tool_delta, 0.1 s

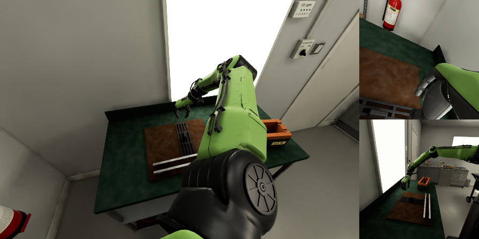R 15 577 611, 3 100 -2, -99 4 13, 28, tips 15 25 125, 21 68 126, 4 68 125, -12 69 122. Base. Head -60 45. Camera 734, 0 70 71, 100 0 0

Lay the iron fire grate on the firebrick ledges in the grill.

R517492500496501483501t500500500i500500500m500500499r500500500 B500500500
